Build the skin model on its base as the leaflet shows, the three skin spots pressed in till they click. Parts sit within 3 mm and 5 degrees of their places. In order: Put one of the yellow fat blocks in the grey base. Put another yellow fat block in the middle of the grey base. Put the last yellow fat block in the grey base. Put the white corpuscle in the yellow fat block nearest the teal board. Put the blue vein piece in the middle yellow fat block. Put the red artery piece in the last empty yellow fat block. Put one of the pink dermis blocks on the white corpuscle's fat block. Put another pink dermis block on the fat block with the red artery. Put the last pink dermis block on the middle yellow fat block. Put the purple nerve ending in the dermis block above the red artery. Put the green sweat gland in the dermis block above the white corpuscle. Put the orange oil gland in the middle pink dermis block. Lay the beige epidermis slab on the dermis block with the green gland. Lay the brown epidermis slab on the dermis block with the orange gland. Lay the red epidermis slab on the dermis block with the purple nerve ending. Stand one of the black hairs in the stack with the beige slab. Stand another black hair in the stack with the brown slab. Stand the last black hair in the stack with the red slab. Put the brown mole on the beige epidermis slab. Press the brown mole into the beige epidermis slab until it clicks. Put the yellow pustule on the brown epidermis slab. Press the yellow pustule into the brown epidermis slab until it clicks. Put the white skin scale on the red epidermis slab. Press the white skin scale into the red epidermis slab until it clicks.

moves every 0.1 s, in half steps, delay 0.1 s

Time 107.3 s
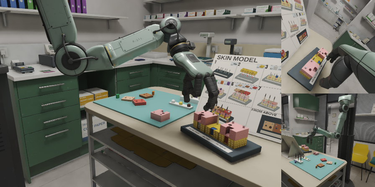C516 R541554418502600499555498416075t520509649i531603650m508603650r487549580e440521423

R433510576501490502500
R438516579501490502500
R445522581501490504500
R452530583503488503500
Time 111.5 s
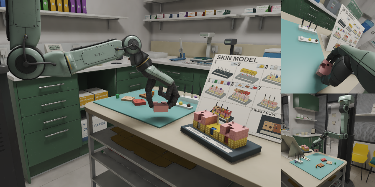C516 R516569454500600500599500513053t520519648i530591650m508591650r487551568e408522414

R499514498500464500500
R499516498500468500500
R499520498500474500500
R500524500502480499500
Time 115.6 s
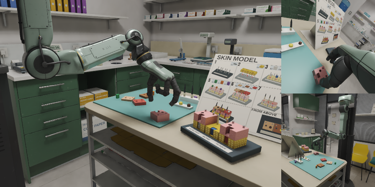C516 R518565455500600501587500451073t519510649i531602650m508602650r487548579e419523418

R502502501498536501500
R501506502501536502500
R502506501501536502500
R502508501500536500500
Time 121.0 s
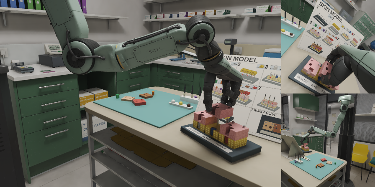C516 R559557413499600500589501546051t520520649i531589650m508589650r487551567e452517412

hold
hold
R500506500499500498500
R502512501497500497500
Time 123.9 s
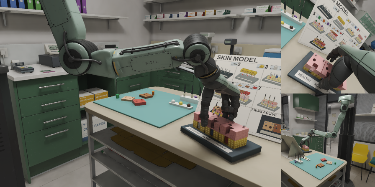C516 R559568413502600498589499546088t520502649i531609650m508609650r487549577e450518413

R499488502
R497470505r500500501
R487458522498506501500
R470456551496514499500
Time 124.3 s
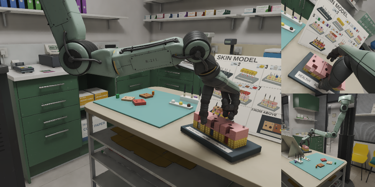C516 R559564414502600498589499545090t520502649i531611650m508610650r487549579e448519413

R458460577495520497500
R453464589495524497500
R459470594493524498500
R465476596493524498500
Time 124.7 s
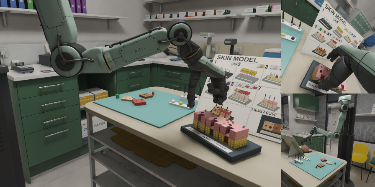C516 R550555431503600494596499530090t520502649i531611650m508610650r487549580e437521420

R472480596495522497500
R478482597496522499500
R483484600494524500500
R488486604494524500500
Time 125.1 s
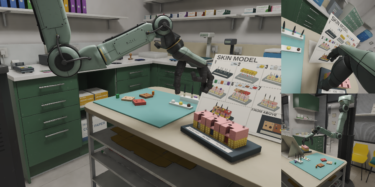C516 R544551449504599489599498514090t520502649i531611650m508610650r487549580e435522423

R495488605494522500500
R501490605494522500500
R509492605494522502500
R518494605494522502500
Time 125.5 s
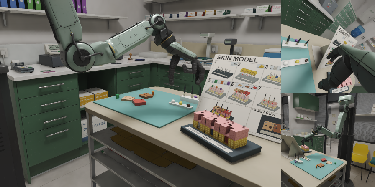C516 R543548475502598482600497493090t520502649i531611650m508610650r487549580e447517438

R524494599496520501500
R529498592496516501500
R532500582496514501500
R537502571498512499500
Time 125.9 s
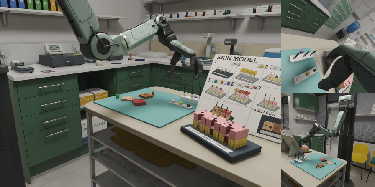C516 R549547497497597478598498479090t520502649i531611650m508610650r487549580e459507456

R539506560498510499500
R539508552498510501500
R538508544500506500500
R540508535502504499500
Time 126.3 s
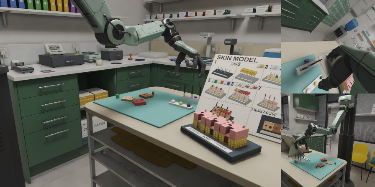C516 R556549509495597475596497471090t520502649i531611650m508610650r487549580e468497467

R539510529
R537508521502502499500
R533510514
R523506508
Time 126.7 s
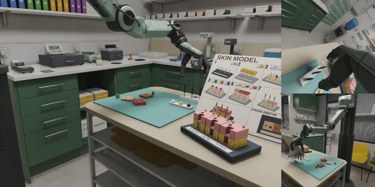C516 R565551516494597476595498468090t520502649i531611650m508610650r487549580e479481476

R509502502499500498500
hold
hold
hold
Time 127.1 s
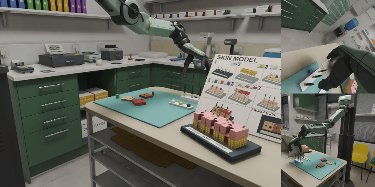C516 R567551516495597475595497468090t520502649i531611650m508610650r487549580e480479477

Rt500499500i499502500m500497499
Rt500495500i496506500m498475492
Rt500490500i492511499m498454473
Rt500487499i492512498m499450455
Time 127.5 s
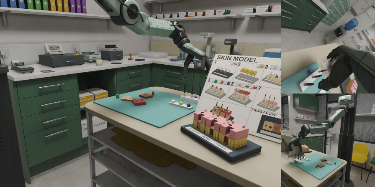C516 R567551516495597475595497468089t520500649i530613651m508604648r487549580e479480477

Ri493508498m501467453
Rt500495499
hold
Ri499500500m501499493
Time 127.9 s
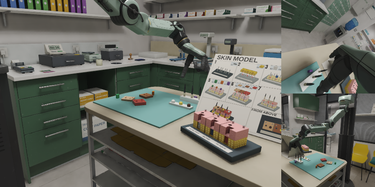C516 R567551516495597475595497468082t519488648i521625648m507553597r487549580e479480477

hold
hold
hold
R500498500e497510497
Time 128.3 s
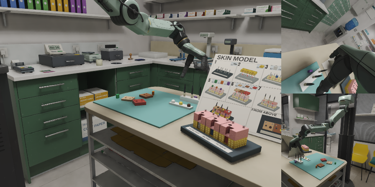C516 R567551516495597475595497468083t520487647i520625648m508552590r487549580e479480477

Re497518497
hold
Re498518499
Re497526497
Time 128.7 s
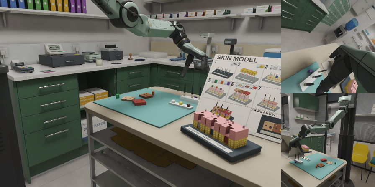C516 R567551516495597476595497468083t520487647i520625648m508552590r487549580e479483476

Re497528497
Re499526498
Re499528498
Re499530498
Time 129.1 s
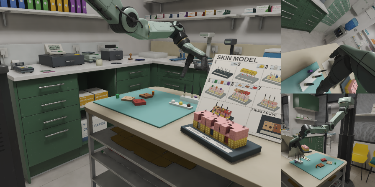C516 R567551516495597476595497468083t520487647i520625648m508552590r487549580e479488476

R500498500e499532498
Re500532500
Re500534500
Re502534501
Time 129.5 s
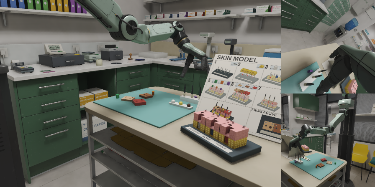C516 R567551516495597476595497468083t520487647i520625648m508552590r487549580e478498476

Re502536501
Re502534501
Re503534503
Re505534503
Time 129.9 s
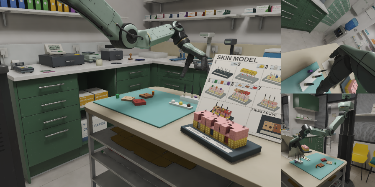C516 R567551516495597476595497468083t520487647i520625648m508552590r487549580e479504476

Re505534503
Re505532505
Re505530505
Re505530505
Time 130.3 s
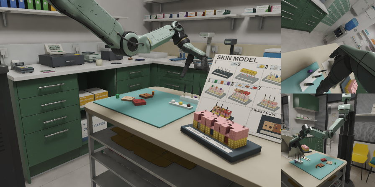C516 R567551516495597476595497468083t520487647i520625648m508552590r487549580e479512477

Re505530505
Re506528507
Re506528507
Re508528506
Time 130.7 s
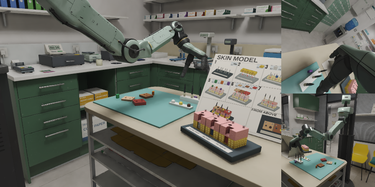C516 R567551516495597475595497468083t520487647i520625648m508552590r487549580e481520478

Re508528506
Re508526506
Re508526506
Re508524506
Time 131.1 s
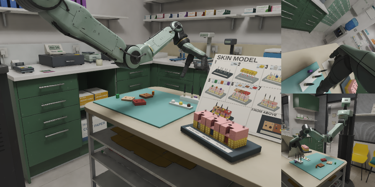C516 R567551516495597476595497468083t520487647i520625648m508552590r487549580e482526480

Re508524506
Re508524506
R500500500e508522506
Re508518506
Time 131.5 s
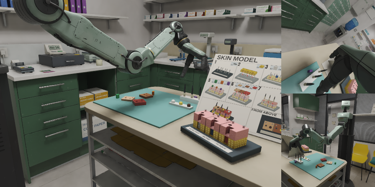C516 R567551516495597476595497468083t520487647i520625648m508552590r487549580e484532481

Re505516505
Re505514505
Re505512505
R500502500e505512503
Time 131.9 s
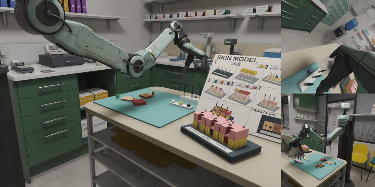C516 R567551516495597476595497468083t520487647i520625648m508552590r487549580e485534482

R500502500e503510503
Re502508501
hold
Re502506501
